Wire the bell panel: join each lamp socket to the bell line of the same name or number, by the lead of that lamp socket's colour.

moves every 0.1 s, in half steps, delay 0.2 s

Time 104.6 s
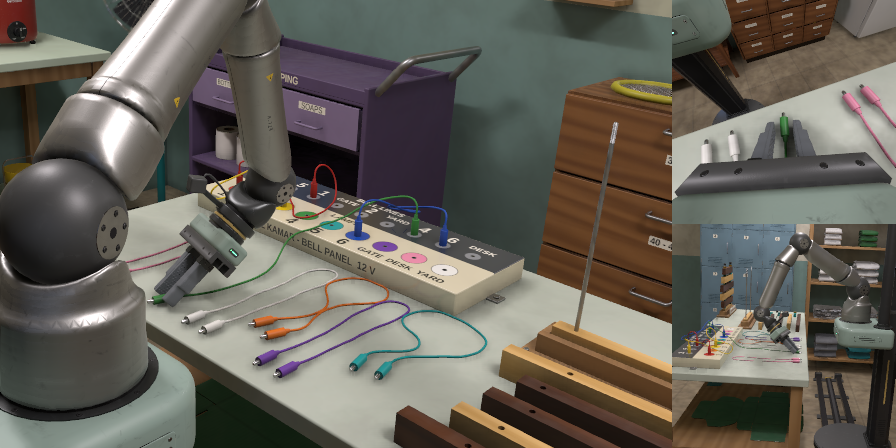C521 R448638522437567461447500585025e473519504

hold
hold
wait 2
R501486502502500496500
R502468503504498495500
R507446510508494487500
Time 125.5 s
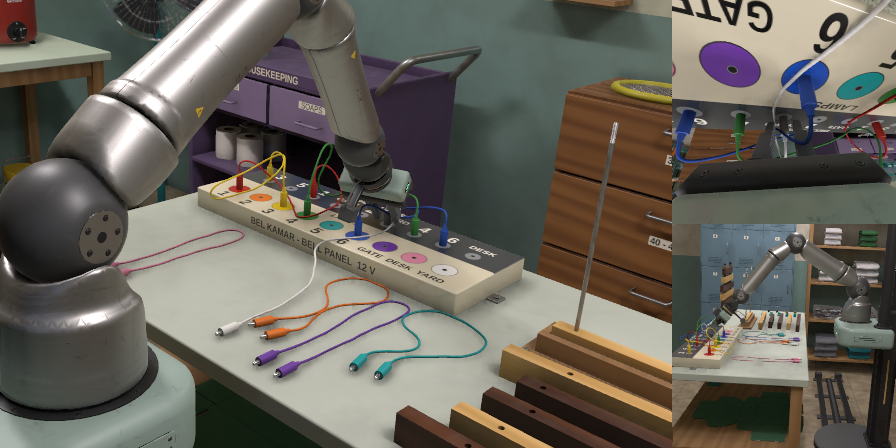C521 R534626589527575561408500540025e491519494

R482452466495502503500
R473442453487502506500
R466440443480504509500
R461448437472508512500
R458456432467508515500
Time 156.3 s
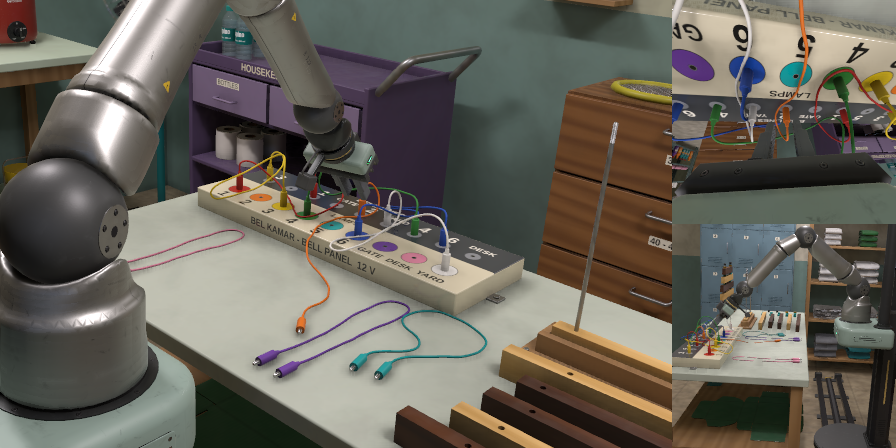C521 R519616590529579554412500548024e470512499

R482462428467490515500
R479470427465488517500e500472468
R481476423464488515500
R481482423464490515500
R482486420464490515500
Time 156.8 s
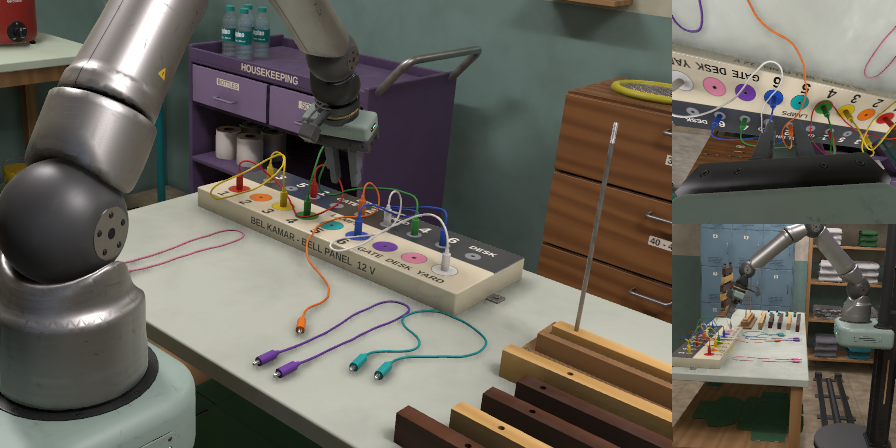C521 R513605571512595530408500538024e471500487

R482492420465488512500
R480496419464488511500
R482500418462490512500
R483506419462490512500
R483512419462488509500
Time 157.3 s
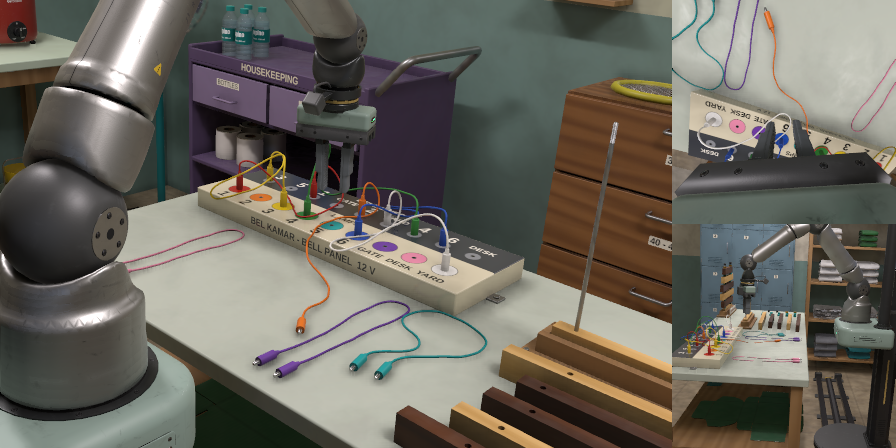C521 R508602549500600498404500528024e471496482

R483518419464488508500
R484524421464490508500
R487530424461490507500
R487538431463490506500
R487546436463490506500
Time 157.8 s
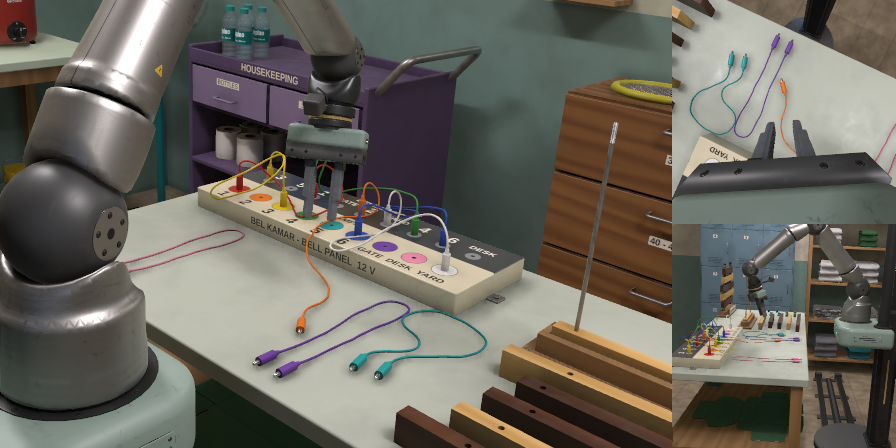C521 R504606527494593465402500518024e471497484

R489554442462488504500
R490562454463488503500
R493566466468490503500
R497564478474492501500
R496548488483494500500
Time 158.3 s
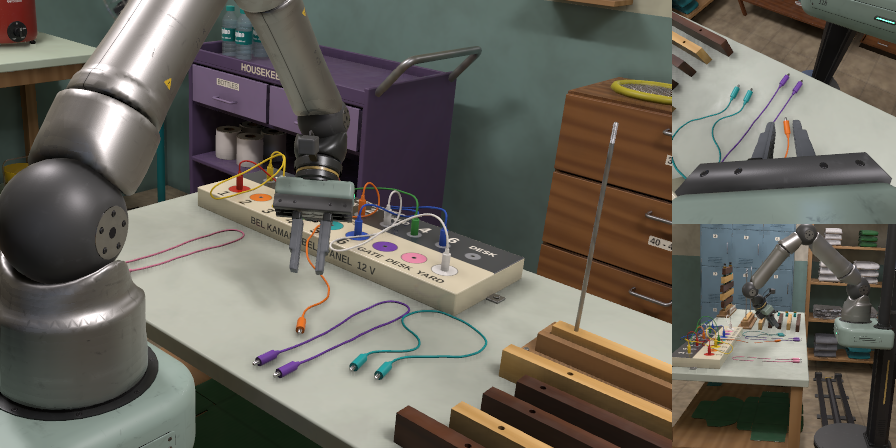C521 R500621511495575434400500508024e472508495

R498530494493498500500
R501514497497500499500
hold
hold
hold
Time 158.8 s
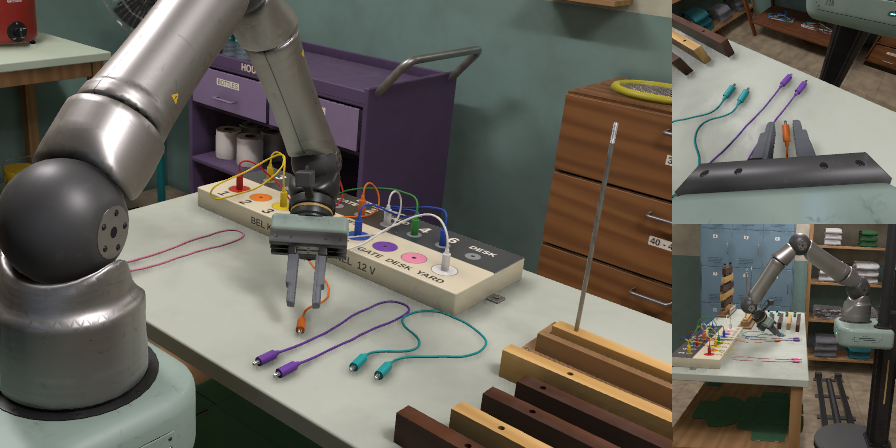C521 R500631508497567426400500504024e474520504

R500510500
R498522501
R499532503
R499532503500498500500
R498522501
R498512501
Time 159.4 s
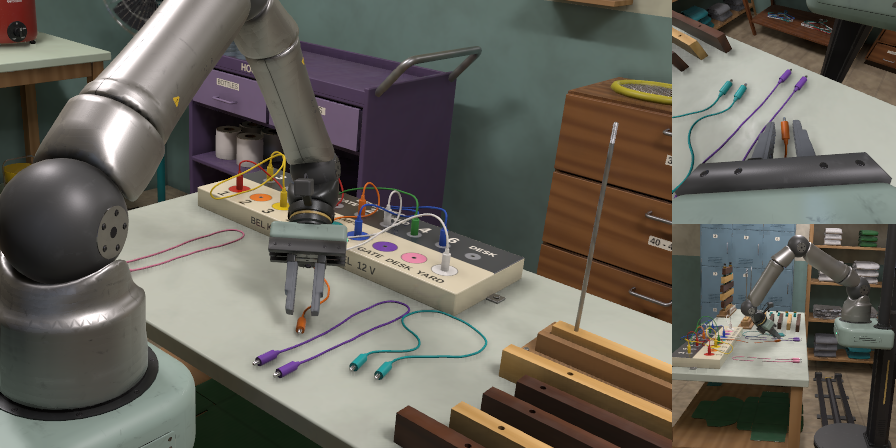C521 R500635509497567426400500504024e474523506

hold
hold
R500500500500500500476
hold
hold
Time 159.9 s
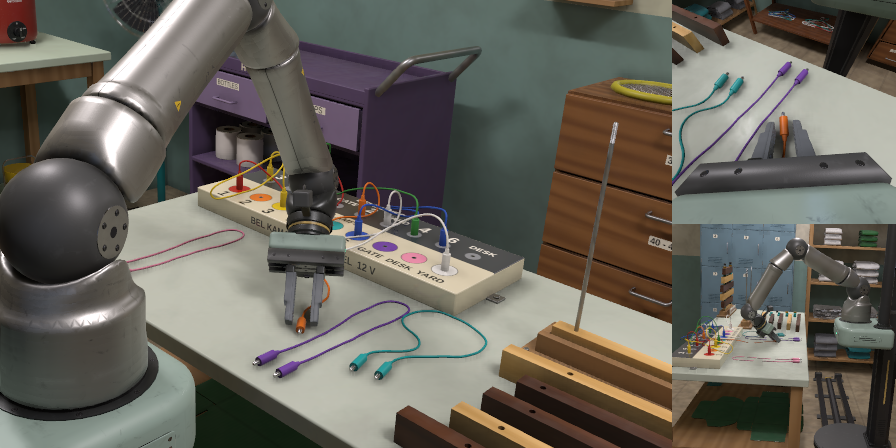C521 R500638509498567426400500503024e474525507

hold
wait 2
R499486503503500501500
R497466507507502500500
R495442518516504499500
R493428532524504500500
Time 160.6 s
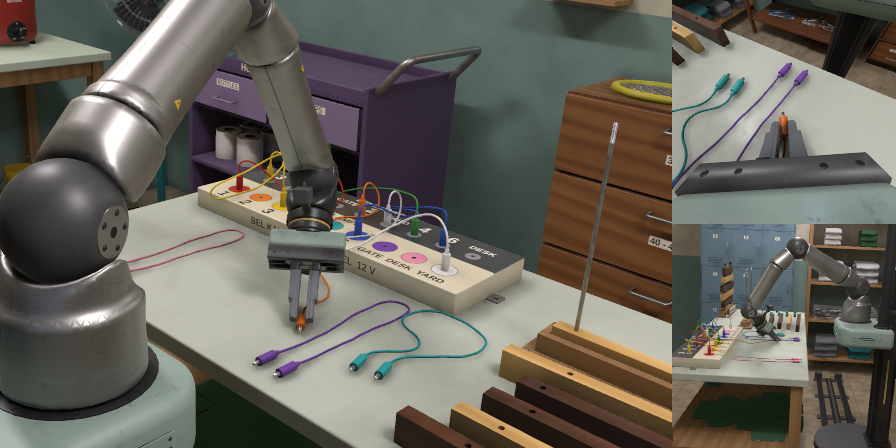C521 R500636509497568427400500504011e474524506

R489422547530506498500
R486426561533508499500
R484434572535508498500
R482442580537506497500
R479450585537506497500
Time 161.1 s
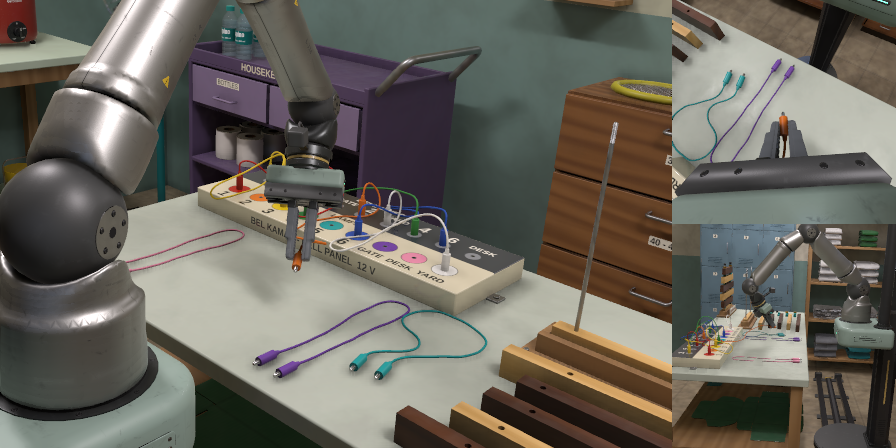C521 R497616522495585447400500509011e471506494

R479458590535508495500
R479464592535508495500
R477470594535506495500
R478474595535506495500
R478480598537506494500
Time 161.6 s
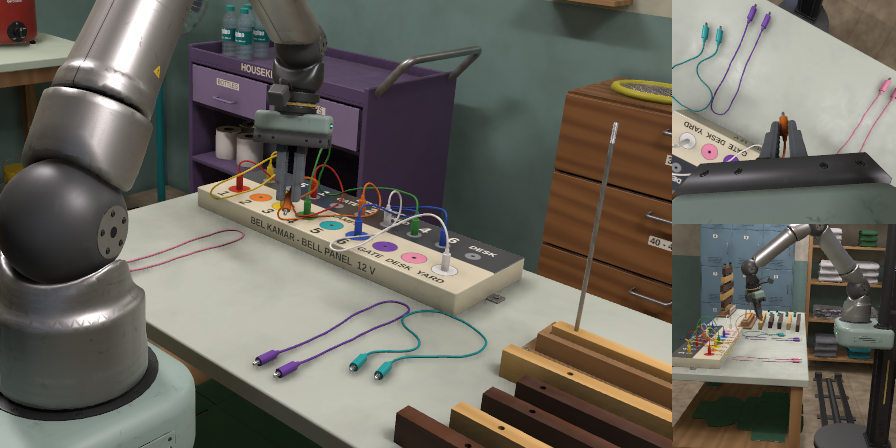C521 R491604546497598479401500516011e467498487

R478486598536506492500
R476490596536508492500
R476496596536508492500
R478500598536506492500
R476508599536506492500
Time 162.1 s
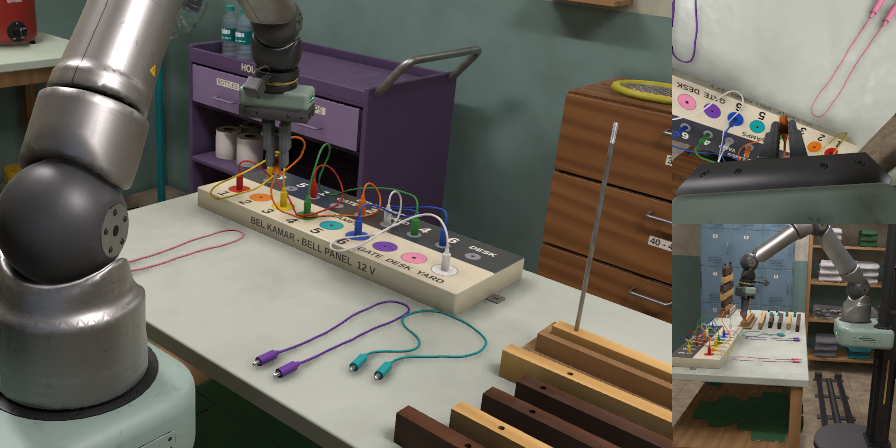C521 R485599573503599512403500523011e462498488

R478516598536506489500
R480526594536506489500
R479538590536506489500
R481552579534506489500
R484560565531506488500
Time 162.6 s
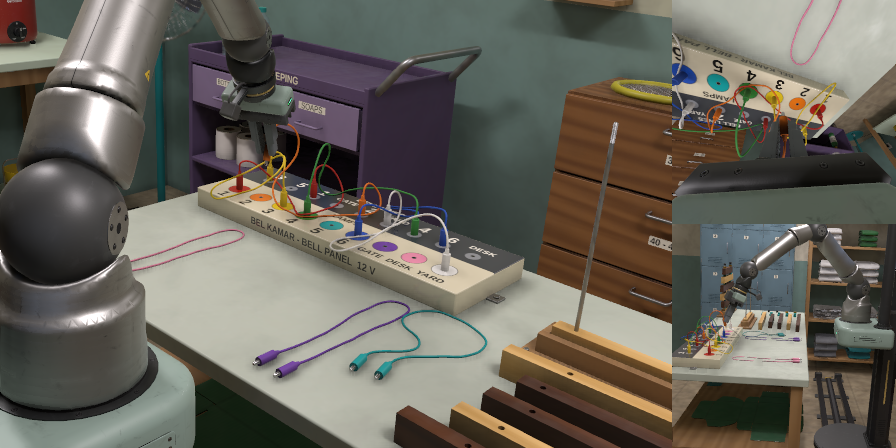C521 R479603600513589544404499529011e456504496

R490562546525506490500
R495556528519504492500
R499540513511502495500
R499524503
R500510500
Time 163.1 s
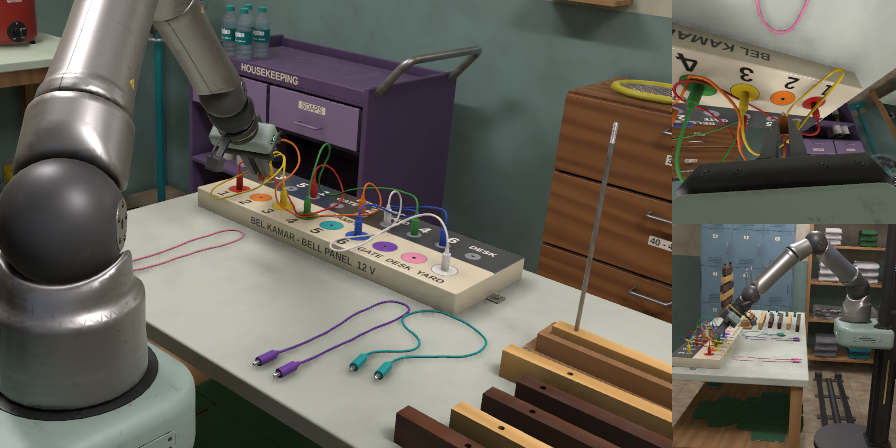C521 R475619613522575562406500534011e444518507

hold
R502502499
hold
hold
hold
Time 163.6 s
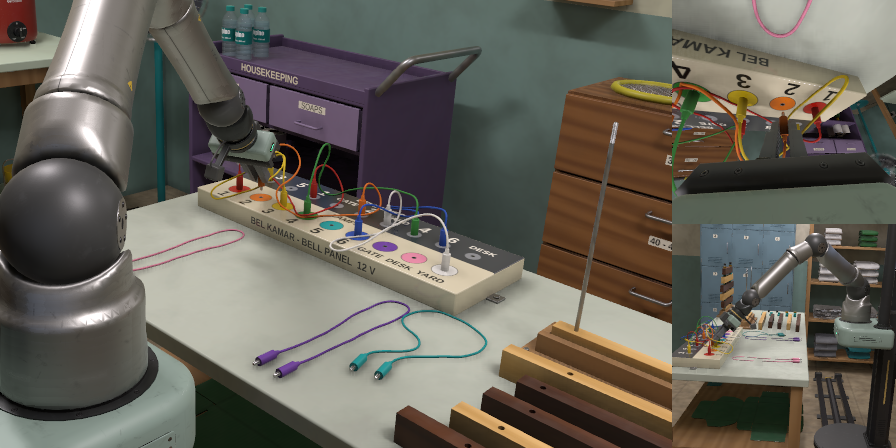C521 R475621613523575563406500534011e442520509

R500510500
R499522498
R499524498
R501520497
R501518497
R501524497
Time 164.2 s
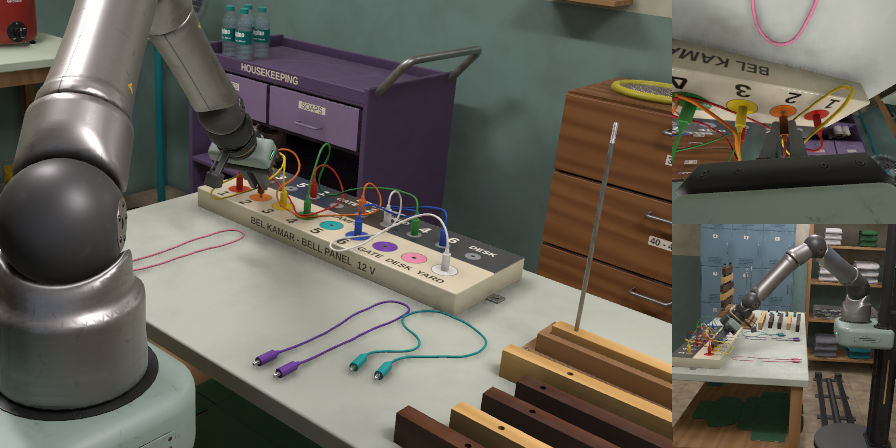C521 R475624613523575563406500534011e442522510

R501528497498500501500
R501532497
R502534499
hold
R501510497
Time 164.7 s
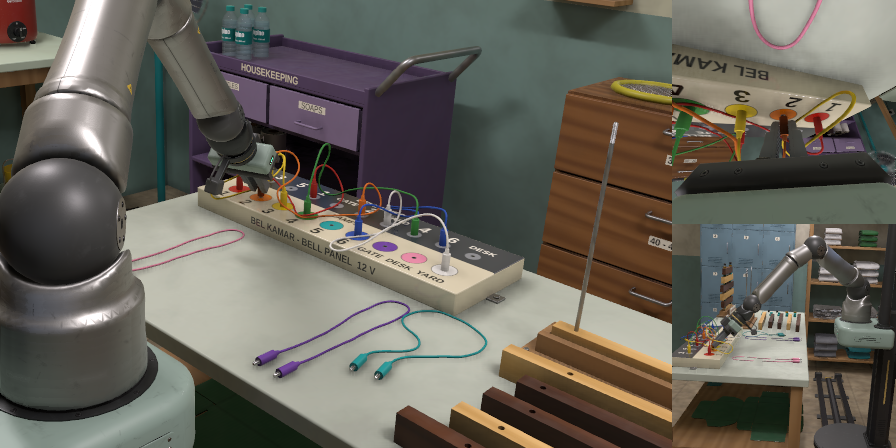C521 R475626613523573565406499533011e442523510

R500498500
R500494500
hold
hold
R500498500
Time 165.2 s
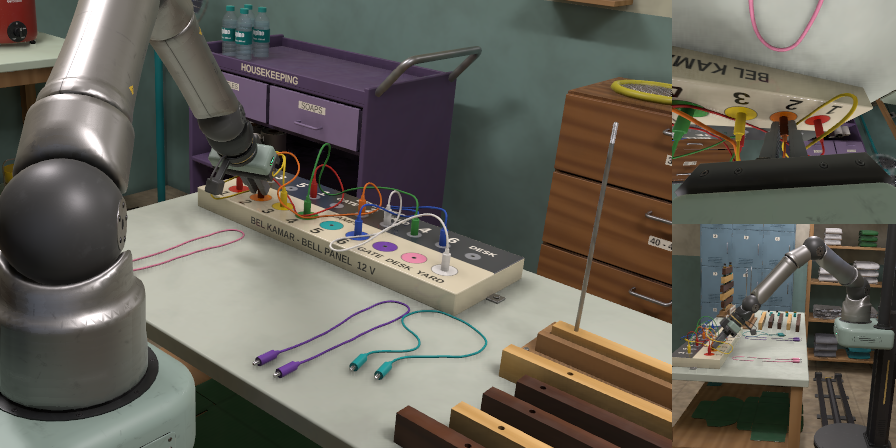C521 R475626613522574563406500534011e443523510

R500502500500500500513
hold
R500504500
hold
hold
hold
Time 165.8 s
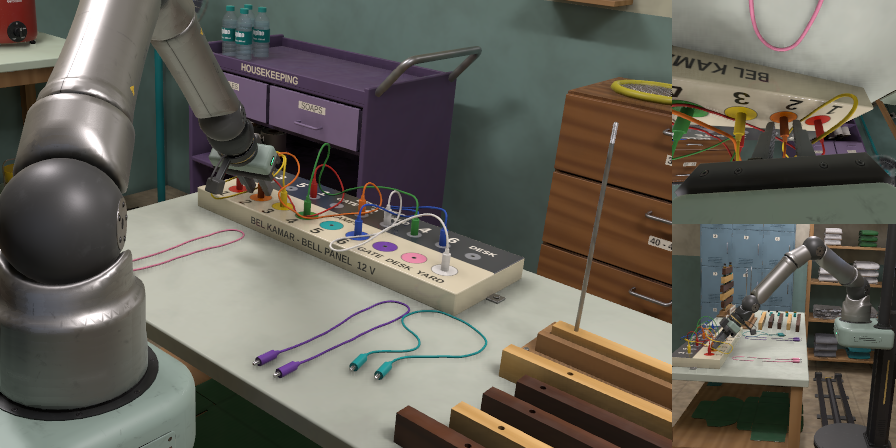C521 R476627613522575563406500534024e443523511

R496486491
R492470481
R486452469494502502500
R480442458488504504500
R472440449478506508500
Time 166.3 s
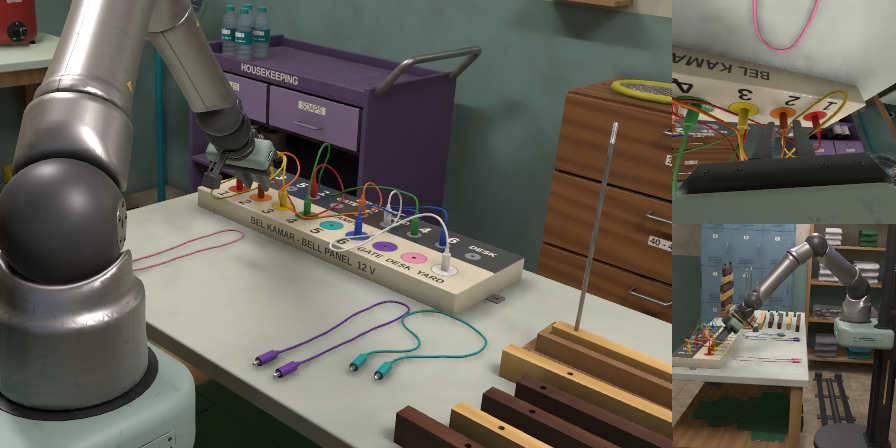C521 R474622610522575562406500534024e442520509

R469448444471506510500
R467458445467508513500
R465464442467510515500
R461470440465510517500e497478478
R461474440464508515500
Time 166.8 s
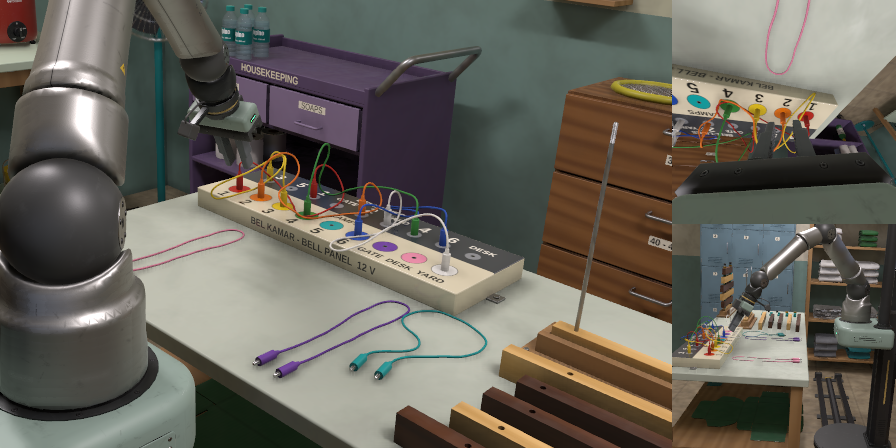C521 R466608596518589542408500539024e441506498

R457480437465508517500
R457486437466510518500
R456492436466508518500
R454496437465508517500
R456500436466510518500
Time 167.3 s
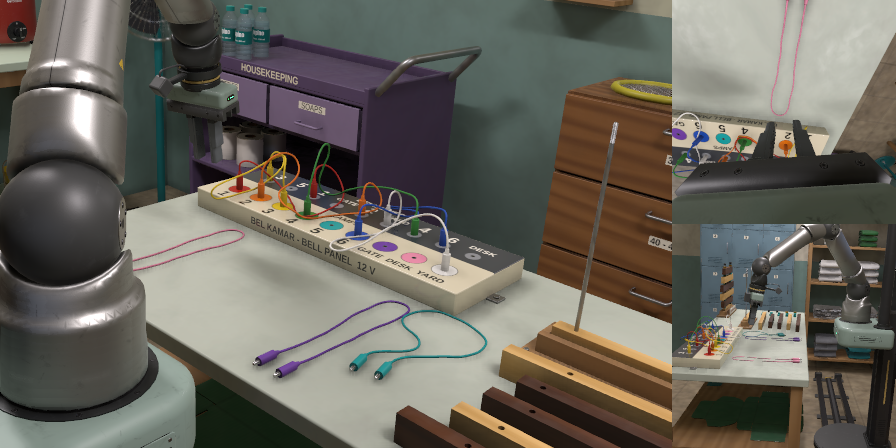C521 R455602579505599511412499547024e441501493

R454508437468510520500
R456514436468508520500
R454518437468508520500
R456526440469508519500
R459532443470508520500
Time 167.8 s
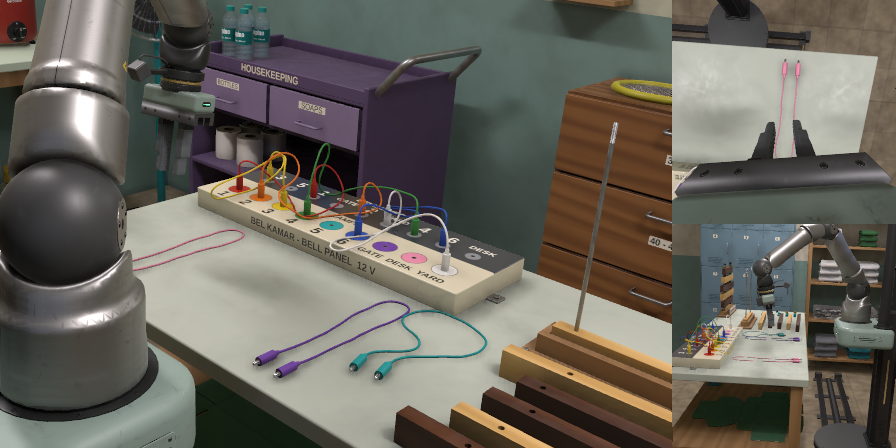C521 R442603561487597481415500553024e442501493

R463540446469510522500
R465548449469510522500
R469556458471508522500
R475562467471508522500
R483566475475508520500
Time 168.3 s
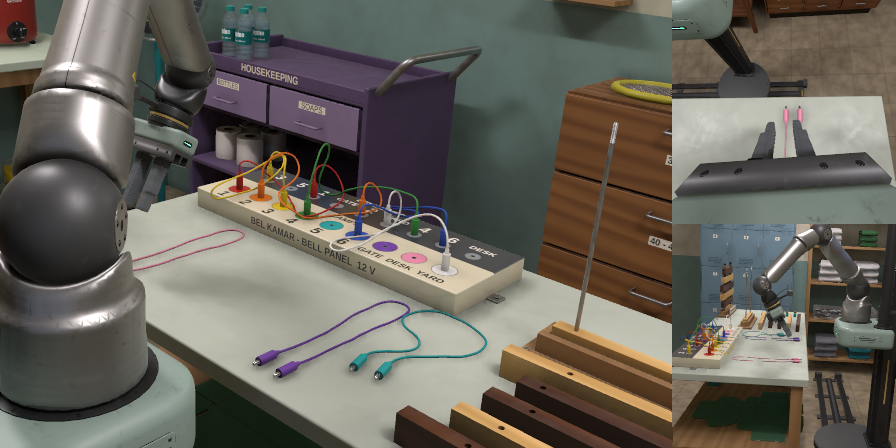C521 R431614546467583456420500561024e445508500

R486562483478506518500e514564541
R493546490486504512500
R498530497495502506500
R499514498
hold
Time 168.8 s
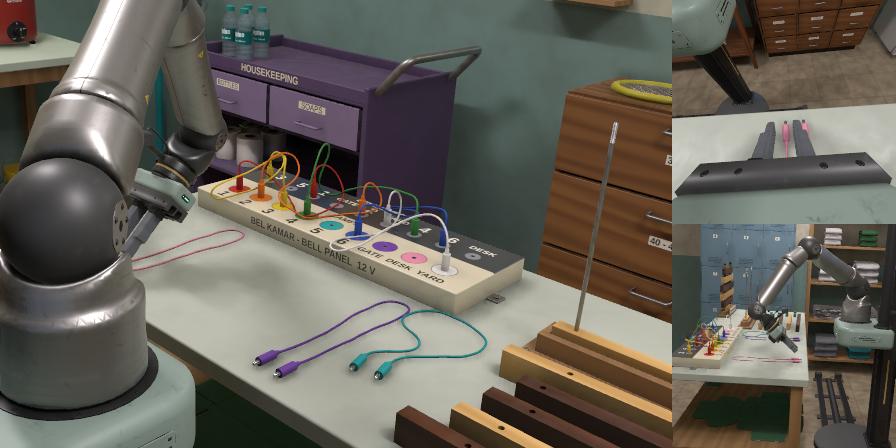C521 R428629541452567444424500565024e450524511

hold
hold
R500512500
R500524500500502500500
R499530503
R499530503500502500500
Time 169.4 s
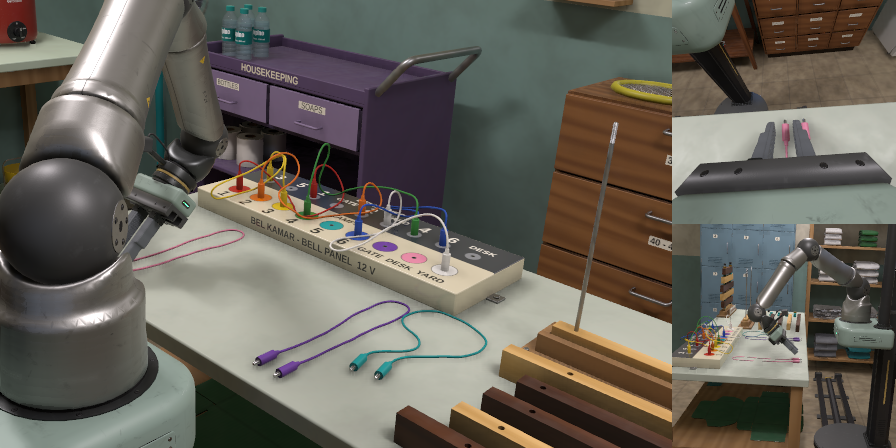C521 R427631541452567444424500565024e450526512

R498522501
R500512500
hold
hold
R500500500500500500476
